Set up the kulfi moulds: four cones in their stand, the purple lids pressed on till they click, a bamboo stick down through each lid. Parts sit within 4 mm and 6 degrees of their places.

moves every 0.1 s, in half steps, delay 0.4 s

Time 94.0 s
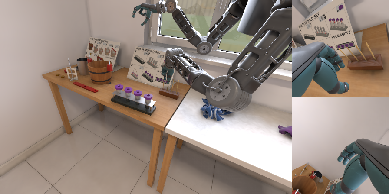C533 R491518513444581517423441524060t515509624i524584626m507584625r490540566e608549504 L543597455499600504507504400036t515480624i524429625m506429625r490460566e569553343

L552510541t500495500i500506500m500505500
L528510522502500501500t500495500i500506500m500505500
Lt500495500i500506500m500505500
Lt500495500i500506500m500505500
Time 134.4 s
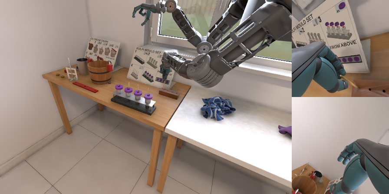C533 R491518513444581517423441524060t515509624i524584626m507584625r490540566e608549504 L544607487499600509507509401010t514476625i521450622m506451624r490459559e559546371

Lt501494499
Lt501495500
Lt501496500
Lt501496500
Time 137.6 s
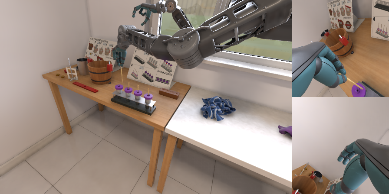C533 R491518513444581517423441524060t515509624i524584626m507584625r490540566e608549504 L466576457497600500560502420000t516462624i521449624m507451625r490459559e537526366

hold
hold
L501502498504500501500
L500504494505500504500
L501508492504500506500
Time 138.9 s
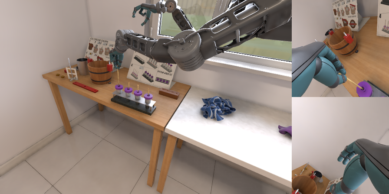C533 R491518513444581517423441524060t515509624i524584626m507584625r490540566e608549504 L463580455493600503561507421000t516462624i521449624m507451625r490459559e537528364

hold
L500504500
L500520500501498503500
L502540501
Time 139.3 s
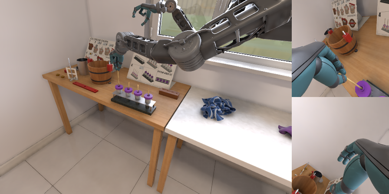C533 R491518513444581517423441524060t515509624i524584626m507584625r490540566e608549504 L463582455493600503561507421000t516462624i521449624m507451625r490459559e538528365

L503562499
L500570500
L502568501
L502560501
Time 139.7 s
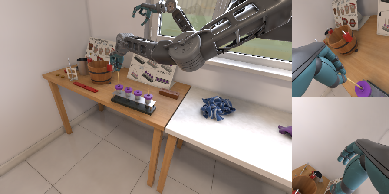C533 R491518513444581517423441524060t515509624i524584626m507584625r490540566e608549504 L463584455492600504561508421000t516462624i521449624m507451625r490459559e538529365

L502544501
L500526500
hold
hold
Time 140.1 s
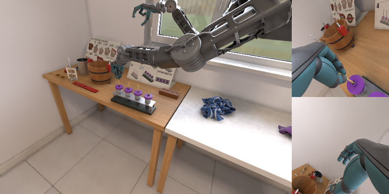C533 R491518513444581517423441524060t515509624i524584626m507584625r490540566e608549504 L464598455492600504561508421000t516462624i521449624m507451625r490459559e541530369

L500500500
hold
Lt500503500i500498500
hold
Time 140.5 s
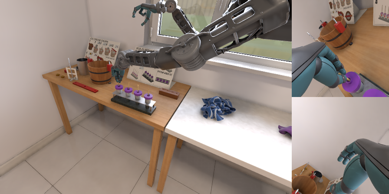C533 R491518513444581517423441524060t515509624i524584626m507584625r490540566e608549504 L464603455492600504561508421000t516462624i521449624m507451625r490459559e542531372

Lt501502499
Lt500503500i499498500
Lt499505500
Lt499505501i500498500
Lt499505501
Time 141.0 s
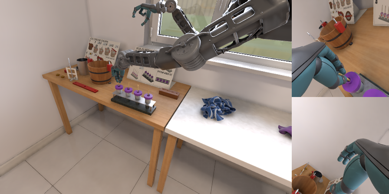C533 R491518513444581517423441524060t515509624i524584626m507584625r490540566e608549504 L464603455492600504561508421000t516465624i521447624m507451625r490459559e542531372

Li500498500
Lt499503501i500497501
Li500497501
Li500497501
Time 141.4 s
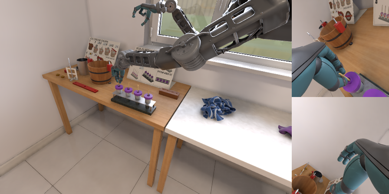C533 R491518513444581517423441524060t515509624i524584626m507584625r490540566e608549504 L464603455492600504561508421005t516469624i520446624m507451625r490459559e542531372

hold
Li500498500
L498498499t500498500i503493501m500487501r500501506
L498482499t500510500i503481501m501473501
L500462500t500520500i502475501m500466501
L500436500t500519499i501479500m499475500r500500502
L500416500m499487499
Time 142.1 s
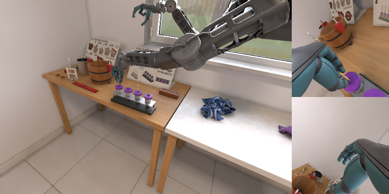C533 R491518513444581517423441524060t515509624i524584626m507584625r490540566e608549504 L464603455492600504561508421011t515473625i521442624m507451625r490459559e542531372

L498400499e478484465
L501398498
L501410498
L502430501
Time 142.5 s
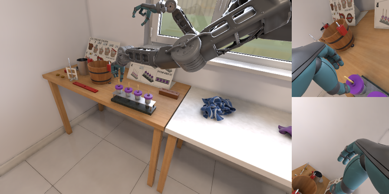C533 R491518513444581517423441524060t515509624i524584626m507584625r490540566e608549504 L464597455492600504561508421049t515485625i524421626m507422626r490460565e541531369

L500460500
L500484500
hold
hold
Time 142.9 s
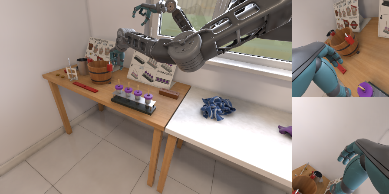C533 R491518513444581517423441524060t515509624i524584626m507584625r490540566e608549504 L464575455492600504561508421064t515493624i524414625m506414625r490460566e537528362

hold
hold
hold
hold
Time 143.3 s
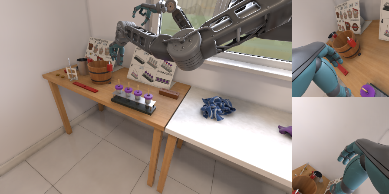C533 R491518513444581517423441524060t515509624i524584626m507584625r490540566e608549504 L464570455492600504561508421064t515493624i524414625m506414625r490460566e536526362

hold
hold
hold
hold
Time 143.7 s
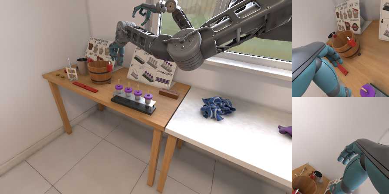C533 R491518513444581517423441524060t515509624i524584626m507584625r490540566e608549504 L464570455492600504561508421064t515493624i524414625m506414625r490460566e536526362

hold
hold
hold
hold
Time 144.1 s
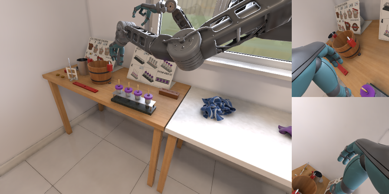C533 R491518513444581517423441524060t515509624i524584626m507584625r490540566e608549504 L464570455492600504561508421064t515493624i524414625m506414625r490460566e536526362

done
